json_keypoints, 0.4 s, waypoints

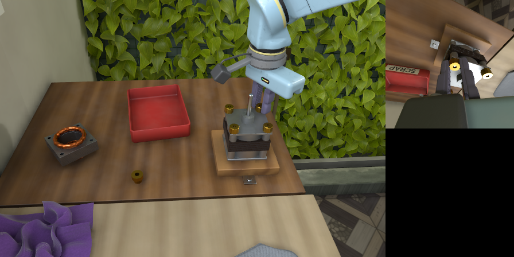R 455 -298 105, 0 0 -100, -55 83 0, 15. Camera 618 214 463, -5 -77 -63, -100 6 1
{"arm": {"points": [455.0, -298.0, 225.2, 464.8, -313.0, 105.3, 445.2, -283.5, 105.2]}}

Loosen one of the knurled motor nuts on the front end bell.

{"arm": {"points": [458.7, -290.9, 226.3, 469.0, -290.8, 106.3, 448.9, -290.5, 106.3]}}
